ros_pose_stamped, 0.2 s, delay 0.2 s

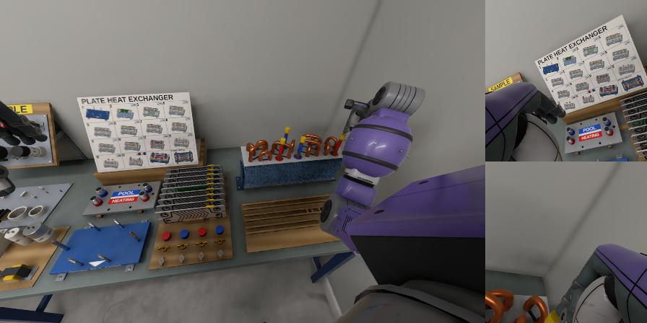R 382 -592 274, 18 -8 -98, 62 -76 17, 0, tips 21 44 80, 17 48 125, 6 44 74, -10 40 66. L 408 167 444, 0 0 -100, -100 0 0, 96, tips 15 12 123, 21 -106 124, 4 -106 125, -13 -107 122. Base. Head -27 44. Camera 102 -37 609, 64 -33 -70, -46 -89 0
right_pose: {position: {x: 0.3824, y: -0.5919, z: 0.2737}, orientation: {x: 0.936, y: 0.338, z: 0.071, w: 0.066}}
right_gripper: {position: 0.0000}
right_thumb: {thumb_x: 0.0211, thumb_y: 0.0441, thumb_z: 0.0803}
right_index: {index_x: 0.0171, index_y: 0.0481, index_z: 0.1246}
right_middle: {middle_x: 0.0061, middle_y: 0.0436, middle_z: 0.0743}
right_ring: {ring_x: -0.0099, ring_y: 0.0401, ring_z: 0.0663}
left_pose: {position: {x: 0.4081, y: 0.1672, z: 0.4441}, orientation: {x: 0.707, y: -0.707, z: 0.001, w: 0.000}}
left_gripper: {position: 0.0960}
left_thumb: {thumb_x: 0.0151, thumb_y: 0.0120, thumb_z: 0.1231}
left_index: {index_x: 0.0211, index_y: -0.1057, index_z: 0.1242}
left_middle: {middle_x: 0.0040, middle_y: -0.1062, middle_z: 0.1253}
left_ring: {ring_x: -0.0125, ring_y: -0.1069, ring_z: 0.1216}
base: {forward: 0.0000, left: 0.0000, turn_left: 0.000}
head: {pan: -0.473, tilt: 0.769}

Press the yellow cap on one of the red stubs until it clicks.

right_pose: {position: {x: 0.3826, y: -0.5921, z: 0.2581}, orientation: {x: 0.936, y: 0.338, z: 0.070, w: 0.065}}
right_thumb: {thumb_x: 0.0212, thumb_y: 0.0444, thumb_z: 0.0810}
right_index: {index_x: 0.0171, index_y: 0.0474, index_z: 0.1246}
right_middle: {middle_x: 0.0061, middle_y: 0.0435, middle_z: 0.0742}
right_ring: {ring_x: -0.0099, ring_y: 0.0403, ring_z: 0.0669}
base: {forward: 0.0001, left: 0.0000, turn_left: 0.000}
